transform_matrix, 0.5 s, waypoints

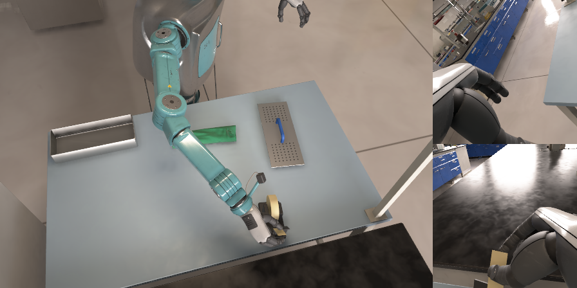R 649 -679 939, 62 35 -71, 44 -89 -5, 9, tips 15 29 124, 15 64 125, 6 44 74. L 452 128 1043, 14 -3 -99, -98 16 -14, 72, tips 15 -3 124, 22 -90 126, 4 -91 126. Base. Camera 630 -1100 1935, -22 53 -82, 93 37 -1
right matrix: 0.649 0.444 0.618 0.649 0.282 -0.895 0.346 -0.679 0.706 -0.050 -0.706 0.939; gripper: 0.009; thumb: 0.015 0.029 0.124; index: 0.015 0.064 0.125; middle: 0.006 0.044 0.074
left matrix: -0.165 -0.976 0.142 0.452 -0.986 0.163 -0.028 0.128 0.004 -0.145 -0.989 1.043; gripper: 0.072; thumb: 0.015 -0.003 0.124; index: 0.022 -0.090 0.126; middle: 0.004 -0.091 0.126
base: 0.000 0.000 0.000

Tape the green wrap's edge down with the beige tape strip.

right matrix: 0.649 0.444 0.617 0.646 0.283 -0.894 0.346 -0.673 0.706 -0.050 -0.707 0.943; gripper: 0.000; thumb: 0.015 0.036 0.124; index: 0.016 0.055 0.126; middle: 0.006 0.044 0.075
